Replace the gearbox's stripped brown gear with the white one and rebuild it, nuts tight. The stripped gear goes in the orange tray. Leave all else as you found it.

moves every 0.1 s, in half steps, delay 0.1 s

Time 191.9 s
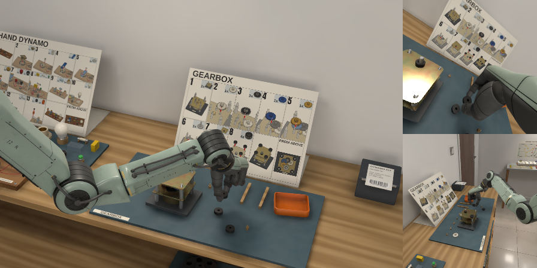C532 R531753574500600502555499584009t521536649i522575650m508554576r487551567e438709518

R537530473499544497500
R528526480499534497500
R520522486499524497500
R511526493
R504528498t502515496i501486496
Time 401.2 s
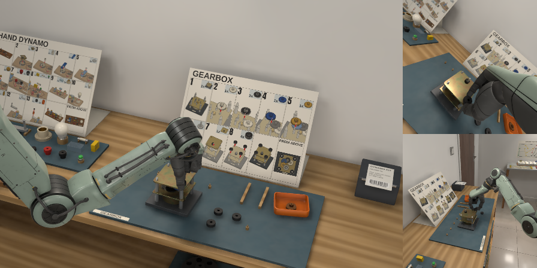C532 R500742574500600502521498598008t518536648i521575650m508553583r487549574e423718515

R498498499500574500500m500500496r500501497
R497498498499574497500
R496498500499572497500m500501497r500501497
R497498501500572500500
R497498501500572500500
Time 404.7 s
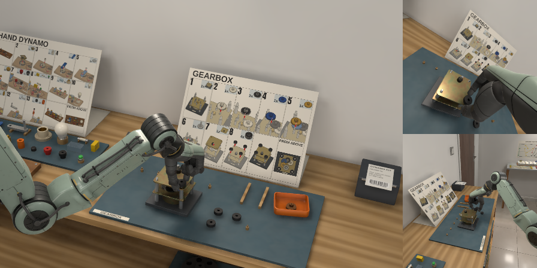C532 R499742574502600501549498587016t519531649i520581650m508552590r487548580e416721514

R500500500501430503500t500504500i500497500
R501498498499430502500t500506500i500496500
R502498501499428502500i500496500
R502498501499428502500t500501500i500499500
R500500500501462503500t500506498i501494498m500500498r500500499
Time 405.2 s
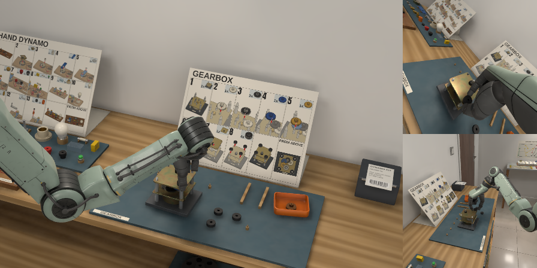C532 R500742574501600502483499598010t520536649i520578650m508553590r487548580e433713517

R500500500501520503500t501512496i502488497m500499496r500500496
R498500499500560500500t501515495i502486496
R497498498498572499500m500500496r500500496
R496498500500572500500t502514496m500500496r500500497
R497498501501572498500t504514496m500500496r500500497
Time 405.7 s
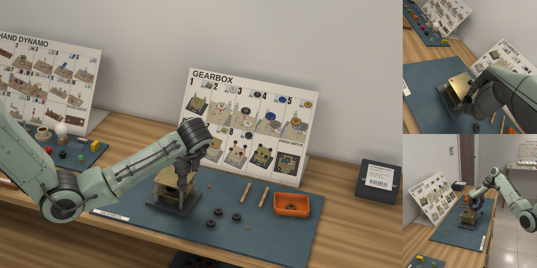C532 R500742574500600501501499600008t518538648i521577650m508552585r487549575e429716516

R500498500501572498500m500500496r500501497
R497498501500572500500
R497498501498572499500m500500496r500501497
R497498501499572497500
R497498501499572497500m500501497r500501497
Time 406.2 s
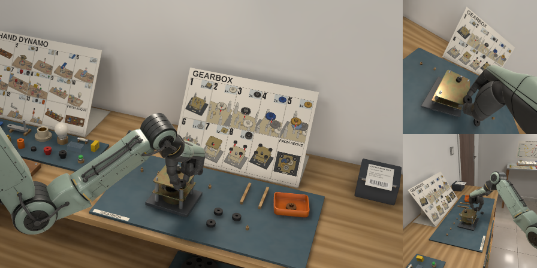C532 R499743574500600501565499576008t518537648i521577650m508552579r487550571e413722514

R499498502498572499500
R499498502500572500500
R499498502498570499500m500501499r500501499
R499498502498572499500
R499498502498572499500
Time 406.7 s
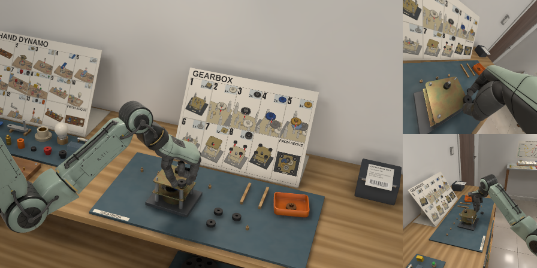C532 R499743574501600501598498518008t519537648i521577650m508554576r487551568e407723518

R499498502498572499500
R501498503498572499500
R501498503499572502500t502507498i501493498
R501498503499572502500t500501500i500501500
Rt500499500
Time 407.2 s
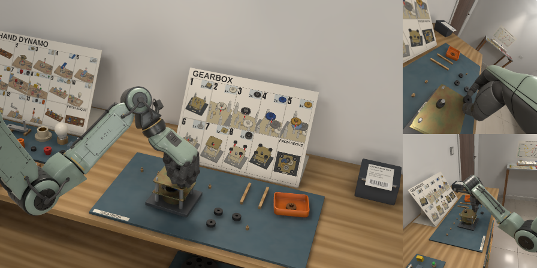C532 R499743574502600500587498451009t519537648i521577650m508554576r487551567e413719529

R499498502497480501500i500501500
R498498499499440502500t501499500
R498498496500430500500t500499500i500501500
R499498497500428500500t500498500i500501500
R500502500500426500500t500499500
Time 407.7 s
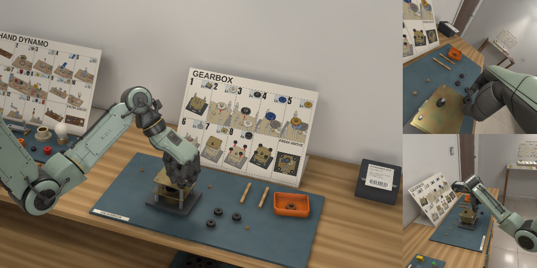C532 R499742574502600499594498467012t519535648i521579650m508554576r487551567e411720526

R500502500501428498500
R501500498503428499500t500498500m500499505r500498504
R499500497502428501500m500499507r500499506
R499500497500428500500t501498500i500501500m500500507r500499507
R500500500500428500500m499501505r500499507
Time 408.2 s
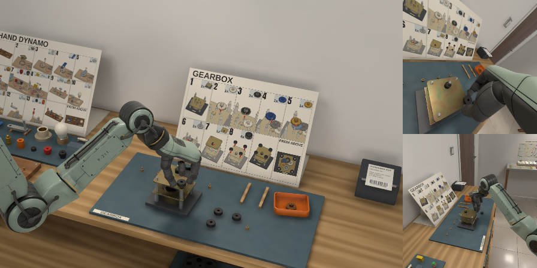C532 R499742574502600500594498535014t519533648i521580650m508553580r487550571e407723516

R502500501502428501500m499501504r500499505
R503500499502428501500r500499504
R501500498502428501500m500500502
R501500498502428501500m500500502
R503500499499428502500
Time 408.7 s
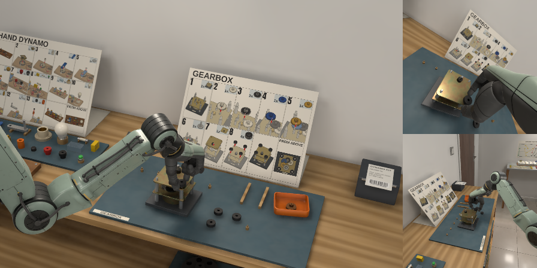C532 R499742574502600501549498587016t520532648i521581650m508554586r487549579e416721514

R502500501499428502500t500502500i500498500m500499503
R502500501501430503500t500504500i500496500
R500500500501430503500
R500498500499428502500t500503500i500496500
R502498501500462500500t500501500i500498500
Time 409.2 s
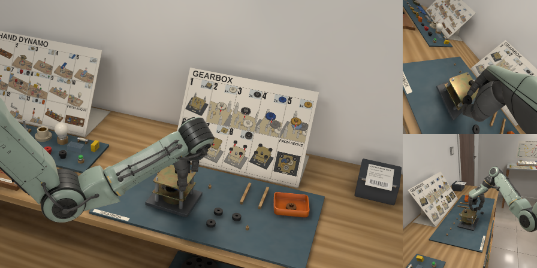C532 R500743574500600502483498599011t520535648i521579650m508552590r487548579e433713517

R500498500500522500500t500506499i501492498m500500497r500500498
R497500498499560502500t501512496i502488496m500500496r500500496
R497498498500570500500t502513496i502487496
R498498499500572500500t503514496i502486496m500500496r500500496
R498498499500572500500m500500496r500500497
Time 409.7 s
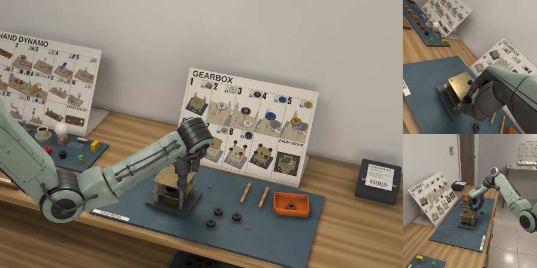C532 R500742574500600502501498600008t518537648i521577650m508553586r487549576e429716516

R497498501501572498500t504513497m500500496r500500497
R496498500501574498500m500500496r500501497
R496498500500574500500
R497498501498572499500m500500496r500501497
R497498501499572497500
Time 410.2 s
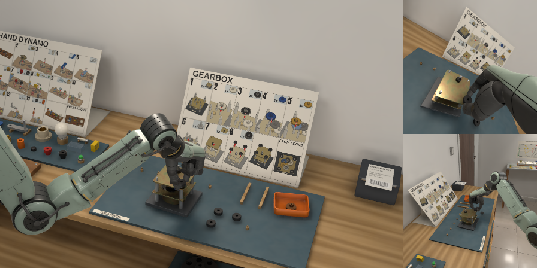C532 R500743574500600502565498576008t518537648i521577650m508553580r487549571e413722514

R496498502499572497500m500501497r500501497
R498498503498572499500
R498498503500572500500
R498498503500572500500
R498498503498572499500
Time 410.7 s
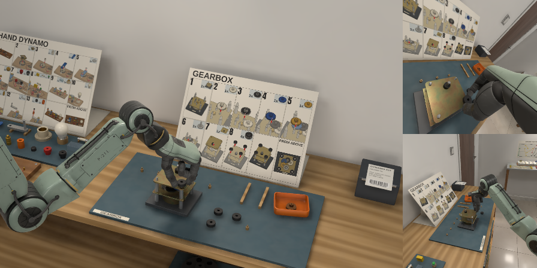C532 R499743574501600501598499518009t519537648i521576650m508554576r487551568e407723518

R498498503498572499500
R500498504498572499500
R501498503498572499500t502507498i501493498r500501500
R501498503500572500500t500501500i500500501r500500501
R501498503500556500500t500499500i500501500r500499500
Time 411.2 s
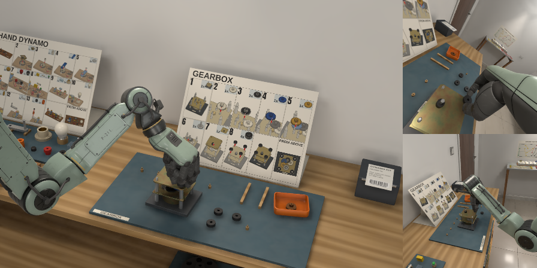C532 R499743574502600500587498452009t519537648i521577650m508554576r487551567e413719529

R501498503497528501500
Rt501499500i500500499r500500499
Rt501499500i500501500
Rt501498500i500502500
R498498499500484500500t500498500
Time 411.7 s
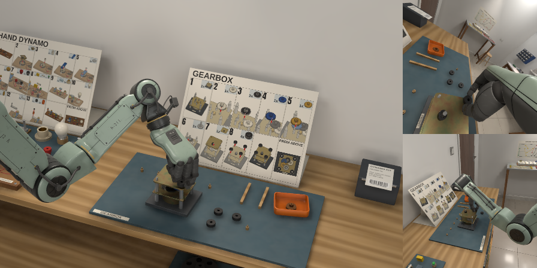C532 R499742574501600499572498431012t519535648i521579650m508554576r487550567e417715535

R498500499500454500500t500498500m500499503r500499503
R498500499500434500500i499500500m500499507r500499506
R499498497501428498500t500499500i499501500m500498509r500497507
R499498497503428499500t501499500m500500507r500499507
R498500499502428501500m500500506r500500506
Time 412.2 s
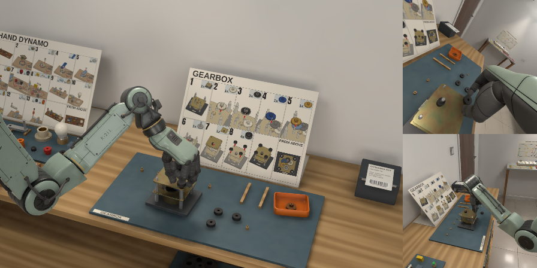C532 R499742574502600499595498468014t519533648i520581650m508552583r487549573e411720526

R500502500501428498500m500500503
R501500498501428498500m500500503r500500503
R501500498502430501500
R501500498502430501500
R501500498503428499500
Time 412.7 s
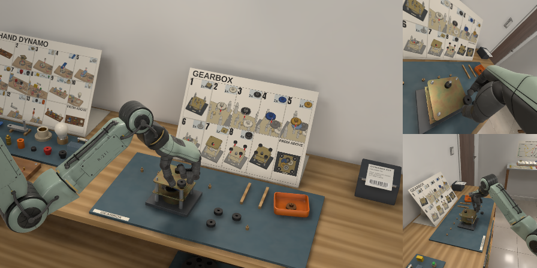C532 R499742574501600500593499536015t520532648i520582650m508552589r487548580e407723516

R501500498503428499500
R501500498500430500500
R502500501499430502500
R502500501501428503500
R502500501502428501500
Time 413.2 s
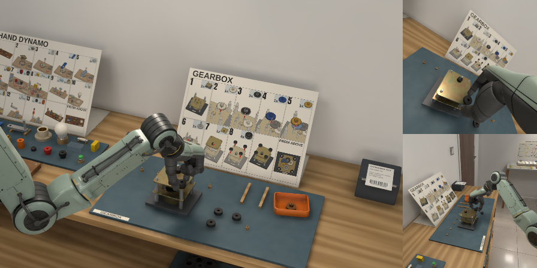C532 R499742574502600501550498587015t520532648i520581650m508552589r487548580e416721514

R501500498502428501500t500502500i500497500
R501500498499430502500t500503500i501495500
R502500501499430502500
R502500501499428502500t500503500i501496500
R500498500499462502500t500503501i499500500
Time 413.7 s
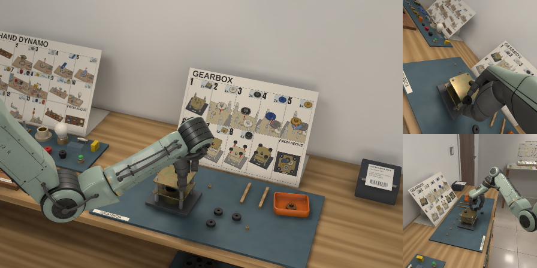C532 R500742574500600502483498598011t520534648i521578650m508552589r487548580e433713517

R500498500500522500500t500501500i500496499r500500499
R497500498500560500500t500507498i501490497m500500497r500500497
R495498497500570500500t501512496i502485496m500500496r500500496
R498498499500572500500t501513496i502485496m500500496r500500496
R500500500500572500500t503512497i503484496m500500496r500500496
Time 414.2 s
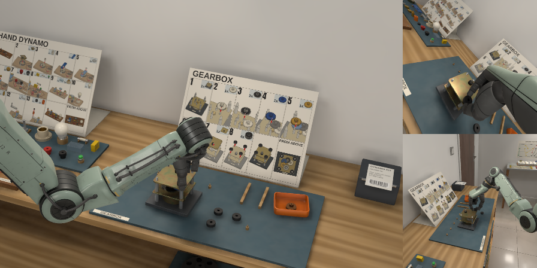C532 R499742574500600502501498600008t518537648i521577650m508552587r487548577e428716516

R498498499501574498500m500500496r500500497
R498498499501572498500t503513497m500500496r500500497
R498500499500572500500m500500496r500501497
R498500499498572499500m500500496r500501497
R498500499499572497500
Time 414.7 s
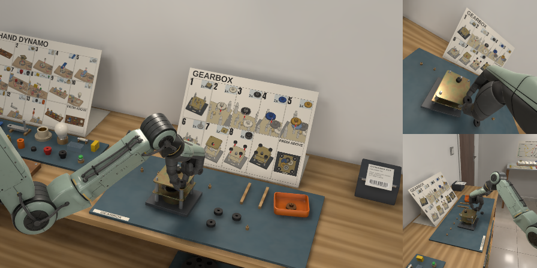C532 R499742574500600502565498576008t519537648i522576650m508552580r487549572e413722514

R498500499499572497500i501485495m500501497r500501498
R497500501498572499500
R497500501500570500500t502512497i501486496m500501498r500501498
R498500499500570500500
R497498501497572501500
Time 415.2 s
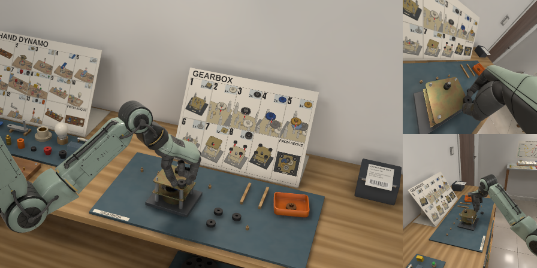C532 R499742574502600501598498518008t519537648i521576650m508553576r487550568e407723517

R497500501497572501500t502513496i502485495r500501500
R499500502498572499500
R499498502499570502500t501506498i501493498
R499498502499570502500t500501500i500501500r500499500
Rt500499500
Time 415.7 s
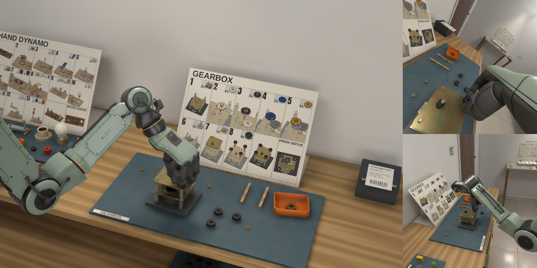C532 R499742574502600500587498451009t520537648i521577650m508554575r487551568e413719529

R498498499500480500500i500501500
R498500496500440500500t500499500
R498498496500428500500t500499500i500501500
R500498500500426500500t500496500i499503500
R502500501500426500500t500497500i499503500
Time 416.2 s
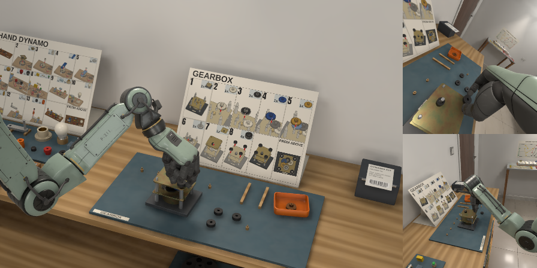C532 R499742574501600499595498467012t520535648i520580650m508554575r487550568e411720526

R500502500501428498500m500500502r500500501
R501500498503428499500t500499500i500500499m500499507r500499506
R499498497503428499500r500497507
R501498498503428499500i500499500m500501506r500498508
R501500498502428501500m499501505r500500506
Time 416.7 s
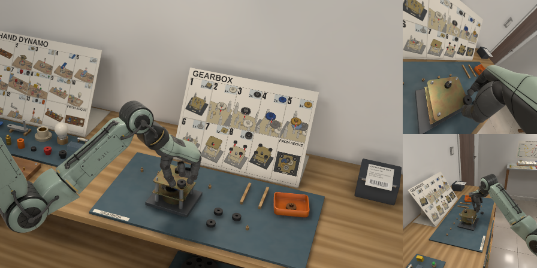C532 R499742574502600500593498536016t520532648i520582650m508552581r487549573e407723516

R503500499500428500500m499501504
R503500499501428498500r500500502
R502500501502428501500m500500502r500500501
R500500500502428501500m500500502
R503498499502430501500m500500502
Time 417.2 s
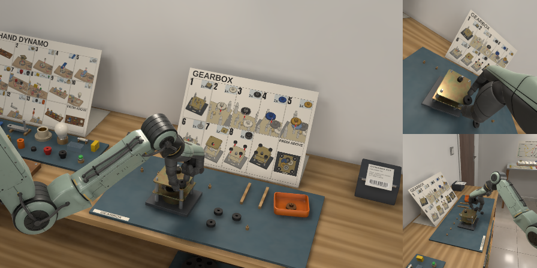C532 R499743574501600501549498587016t519532648i520582650m508553586r487548579e416721514

R503498499501430503500t500502501i500496500m500499502
R502498501499428502500t500504501i501494500m500499502
R502500501500428500500t500504500i501494500
R500500500499430502500t500502499i500497499
R500498500499462502500t501506498i501493498m500500498r500500498
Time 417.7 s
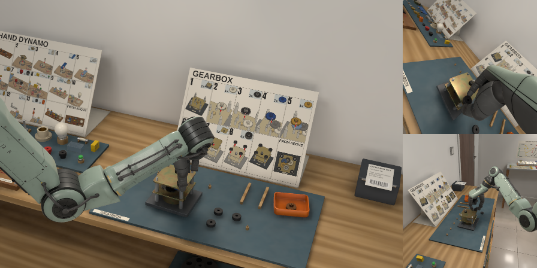C532 R500742574501600502482498598011t520535649i521578651m508552589r487548579e433713517

R500498500502520501500t501511497i502487496m500500496r500500496
R499498497500560500500t501514496i502486496
R498498496500572500500m500500496r500500496
R498498499500572500500i502485496m500500496r500500497
R498498499500572500500m500500496r500500497
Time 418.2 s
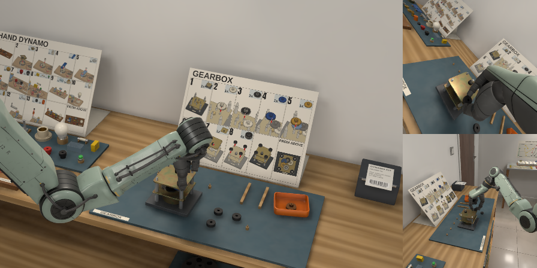C532 R500743574500600502501498600008t519537648i521576650m508552585r487549575e428716516

R498498499501572498500t503513497m500500496r500501497
R498498499501572498500
R498498499498572499500m500500496r500501497
R498498499498572499500
R498498499501572498500m500501497r500501497
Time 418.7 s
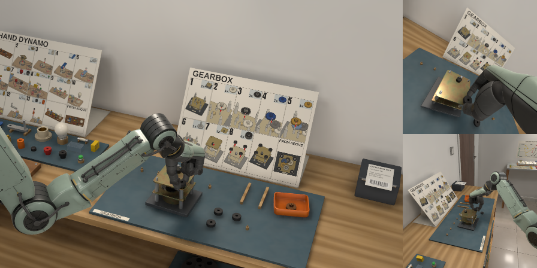C532 R499742574500600501564499577008t518537648i521577650m508553579r487550570e413722514

R498498499501572498500
R497498501498572499500
R497498501498572499500
R499498502498572499500t503513496r499501500
R499498502498572499500
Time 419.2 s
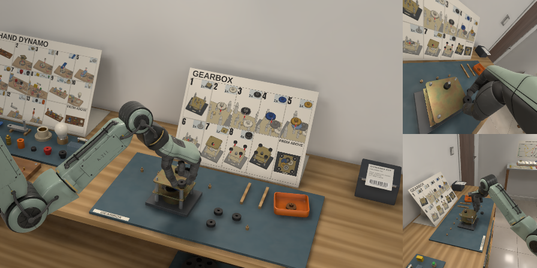C532 R499743574502600501598498518009t519537648i521576650m508554576r487551567e407723517

R499498502498572499500
R499498502499572502500
R499498502499570502500t502507499i501493498
R499498502499570502500t499500500i500500501
R499498502497554501500t500499500i500501500
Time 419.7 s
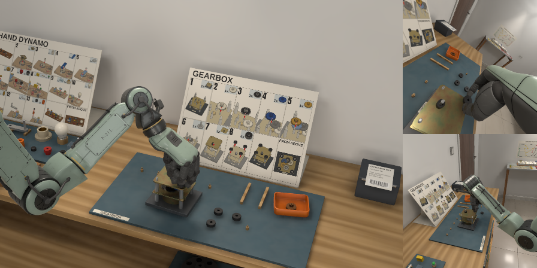C532 R499743574502600500587498451009t519537648i521576650m508554576r486552568e413719529

R500498500497526501500
Rt501499500i500500499
Ri500501500
Rt500497500i499503500
hold
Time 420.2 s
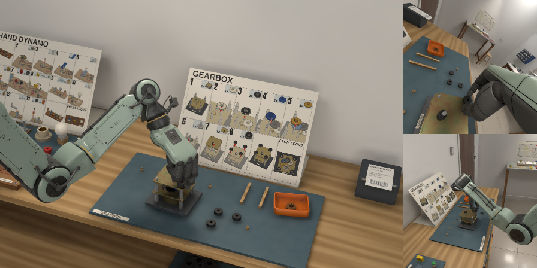C532 R499742574501600498572498431012t519535648i521578650m508554576r486552568e417715535

R499500502t500498500m500500502r500499502
R499500502500484500500m500499507r501498506
R498500499502454501500t501499500m500497506r501497508
R498502496502434501500m500499507r500498508
R498500496501428498500m500500506r500499506
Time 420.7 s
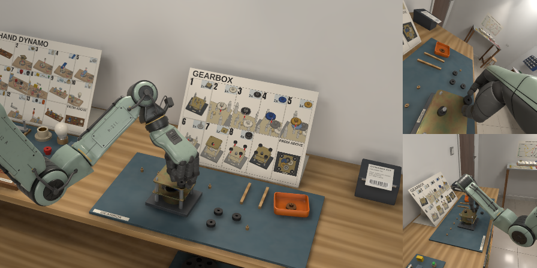C532 R499742574501600499583499444015t519532648i520581650m508552582r487549573e414717532

R498500499501428498500m500502504
R500500500501428498500m500500503
R503500499501428498500m500501502
R501500498503428499500m500500502
R499500497502428501500
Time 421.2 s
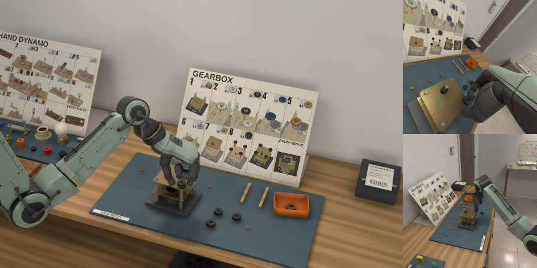C532 R499742574502600500600498509016t519531648i520581650m508552588r487548579e407723519

R499500497502430501500
R500500500503430499500
R502500501501428498500
R503500499500428500500
R503500499501428503500
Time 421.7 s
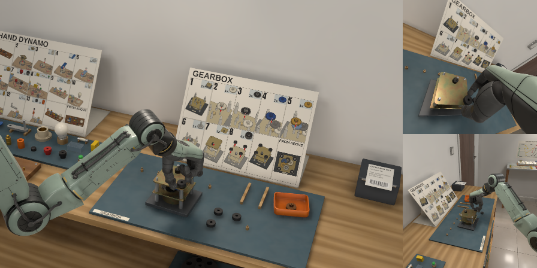C532 R499742574502600501571498570016t519531648i520581650m508552589r487548579e410723514

R501500498501428503500
R501500498502428501500
R502500501502430501500t500503501i501495500
R502500501499430502500t500504501i501494500
R500500500499428502500t500505500
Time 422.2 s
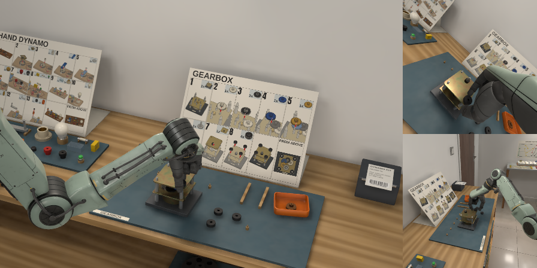C532 R499743574501600502510498599015t519532649i520580650m508552589r487548579e425717515

R500498500499428502500t500503499i500496499
R501498498500462500500t500503499i500497499
R500498500500522500500
R498498499499560502500t500505499i501494499
R497500498500570500500t501510497i502488497m500500497r500501497
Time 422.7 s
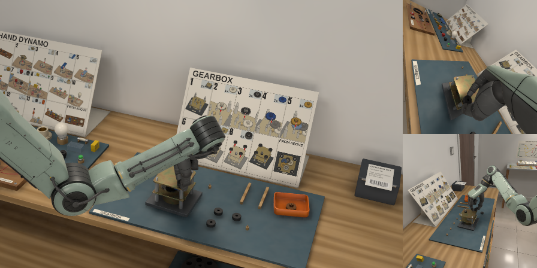C532 R500743574500600502474498597010t520535649i521577650m508552589r487548579e435712518

R498500499501572498500t502516496i502483495m500500496r500500496
R500500500500572500500i502483495m500500496
R500500500500572500500t503514496m500500496r500500497
R498500499501572498500m500500496r500500497
R498500499501572498500t502512497i502486496m500500496r500500497
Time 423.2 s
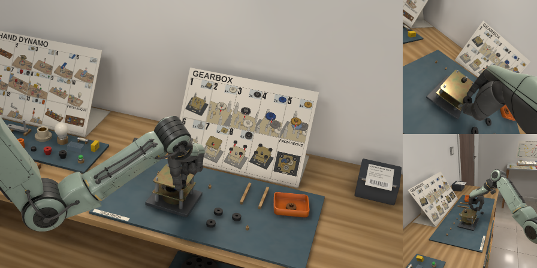C532 R499743574500600502541498591008t519537648i521576650m508552584r487548575e418720514

R498500499500572500500t502511497i502487496m500500496r500501497
R498500499498570499500t502510498i502488497m500500496r500501497
R498500499498570499500t502509498m500500496r500501497
R498500499498570499500m500501497r500501497
R498500499500570500500t501508498i501489497
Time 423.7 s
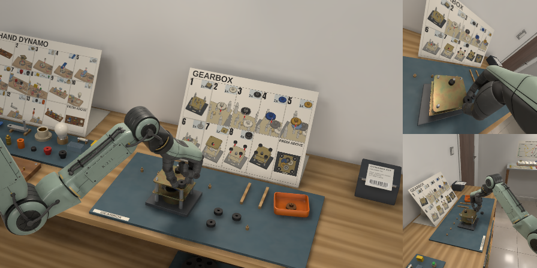C532 R499742574501600501590498544008t520537649i521577651m508552578r487549570e407723515

R497500501500572500500t501506498i501490497m500501499r500502499
R497500501497572501500t501505499i501491498
R499500502497572501500i501492498
R499500502499572502500t501509498i501488497m500500501
R497500501499570502500t501505499i501494499
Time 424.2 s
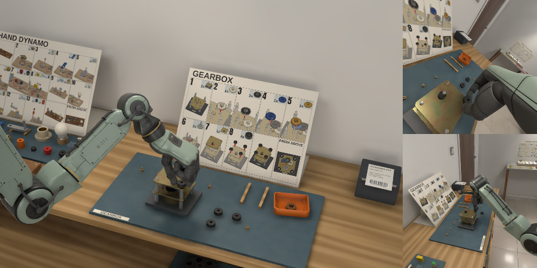C532 R499743574502600500597498477009t520536649i521577651m508554576r487552568e409721524

R497500501499570502500t500500499i500501500m500500499
R498500499497538501500t500499500m500500499
R500500500498480499500t500499500
R500498500500440500500t500499500i500501500
R499498497502428501500t500498500
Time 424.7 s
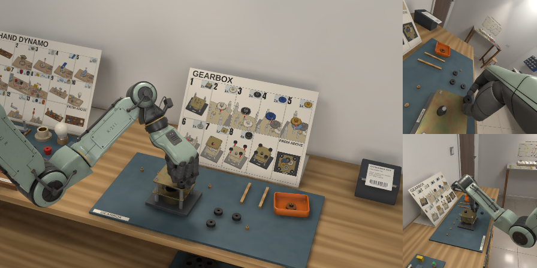C532 R499743574502600499583498444011t520535648i521579651m508554576r487552568e414718531

R499498497500428500500t500496500i500503499
R500500500501428498500t500497500
R502500501503428499500
R501500498503428499500m500499506r500498505
R499498497501428498500m500499507r500499506
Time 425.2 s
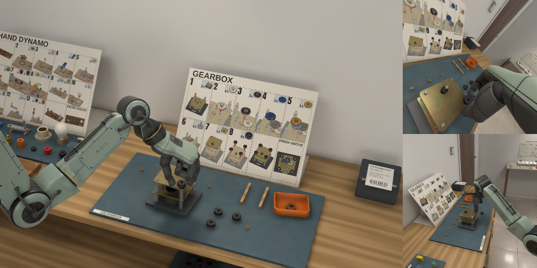C532 R499743574501600500600499509017t520532648i521582650m508554576r487552568e407723519

R501500498501426498500i500499500m499501508r500499506
R503500499502428501500m499500507r500499506
R503498499502428501500m500500503r500498505
R503498499502428501500t500499500m500500503r500499504
R501500498502428501500m500500503
